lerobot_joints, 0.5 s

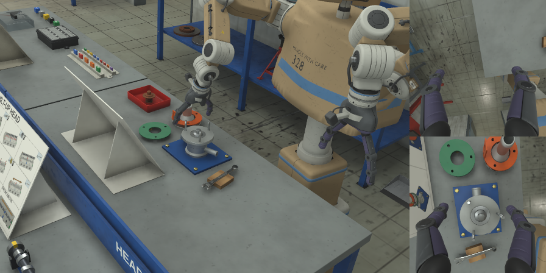R joints 113 1 -134 94 -68 21 -6, 384 -236 145, -5 -36 -93, -100 1 5, 114, tips 0 -66 147, 0 65 148. L joints -24 147 24 89 -76 50 -149, 372 428 382, 0 0 -100, 0 -100 0, 126, tips 0 75 146, 0 -74 147. Torso joints 603. Base. Camera 1099 991 961, -45 -72 -53, -86 50 6
{"right_j1.pos": 112.5, "right_j2.pos": 1.4, "right_j3.pos": -134.4, "right_j4.pos": 94.0, "right_j5.pos": -67.9, "right_j6.pos": 21.0, "right_j7.pos": -6.2, "right_grip.pos": 90, "right_thumb_x.pos": 0.0, "right_thumb_y.pos": -65.6, "right_thumb_z.pos": 146.7, "right_index_x.pos": 0.0, "right_index_y.pos": 65.0, "right_index_z.pos": 147.7, "left_j1.pos": -23.7, "left_j2.pos": 146.6, "left_j3.pos": 24.3, "left_j4.pos": 89.4, "left_j5.pos": -75.9, "left_j6.pos": 49.8, "left_j7.pos": -149.1, "left_grip.pos": 100, "left_thumb_x.pos": 0.0, "left_thumb_y.pos": 74.5, "left_thumb_z.pos": 146.0, "left_index_x.pos": 0.0, "left_index_y.pos": -74.1, "left_index_z.pos": 146.5, "t1.pos": 603.4, "forward.pos": 0.0, "left.pos": 0.0, "turn_left.pos": 0.0}

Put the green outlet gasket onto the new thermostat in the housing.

{"right_j1.pos": 111.3, "right_j2.pos": 15.4, "right_j3.pos": -132.3, "right_j4.pos": 94.7, "right_j5.pos": -68.0, "right_j6.pos": 15.3, "right_j7.pos": -27.9, "right_grip.pos": 100, "right_thumb_x.pos": 0.0, "right_thumb_y.pos": -74.8, "right_thumb_z.pos": 146.6, "right_index_x.pos": 0.0, "right_index_y.pos": 73.9, "right_index_z.pos": 146.7, "left_j1.pos": -23.8, "left_j2.pos": 146.4, "left_j3.pos": 24.3, "left_j4.pos": 89.5, "left_j5.pos": -75.8, "left_j6.pos": 49.6, "left_j7.pos": -149.1, "left_grip.pos": 100, "left_thumb_x.pos": 0.0, "left_thumb_y.pos": 74.5, "left_thumb_z.pos": 146.0, "left_index_x.pos": 0.0, "left_index_y.pos": -74.1, "left_index_z.pos": 146.5, "t1.pos": 604.0, "forward.pos": -0.1, "left.pos": 0.1, "turn_left.pos": 0.0}
